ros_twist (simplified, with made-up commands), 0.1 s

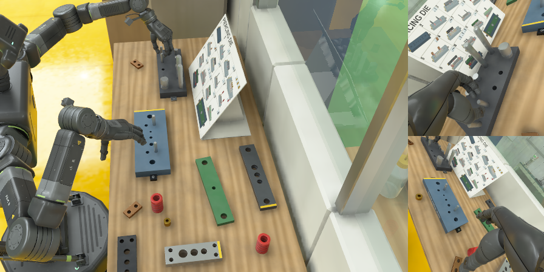R 369 -269 223, 0 1 -100, 91 42 0, 96, tips 15 -12 123, 21 106 124, 4 106 125, -13 107 122, -28 104 102. L 606 344 83, 0 0 -100, -70 71 0, 24, tips 15 -28 125, 23 -68 125, 7 -67 125, -10 -40 66, -22 -39 59. Base. Camera 384 -1108 1163, 19 65 -74, 97 -26 1

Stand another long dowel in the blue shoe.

right_twist: {linear: {x: 0.000, y: 0.000, z: 0.000}, angular: {x: 0.00, y: 0.00, z: 0.00}}
right_gripper: {position: 0.096}
right_thumb: {thumb_x: 0.000, thumb_y: 0.000, thumb_z: 0.000}
right_index: {index_x: 0.000, index_y: 0.000, index_z: 0.000}
right_middle: {middle_x: 0.000, middle_y: 0.000, middle_z: 0.000}
right_ring: {ring_x: 0.000, ring_y: 0.000, ring_z: 0.000}
right_little: {little_x: 0.000, little_y: 0.000, little_z: 0.000}
left_twist: {linear: {x: 0.000, y: -0.002, z: -0.067}, angular: {x: 0.00, y: 0.00, z: 0.00}}
left_gripper: {position: 0.016}
left_thumb: {thumb_x: 0.000, thumb_y: -0.014, thumb_z: 0.000}
left_index: {index_x: 0.000, index_y: 0.000, index_z: 0.000}
left_middle: {middle_x: 0.000, middle_y: 0.014, middle_z: 0.000}
left_ring: {ring_x: 0.000, ring_y: 0.000, ring_z: 0.000}
left_little: {little_x: 0.000, little_y: 0.000, little_z: 0.000}
cmd_vel: {linear: {x: 0.000, y: 0.000}, angular: {z: 0.00}}
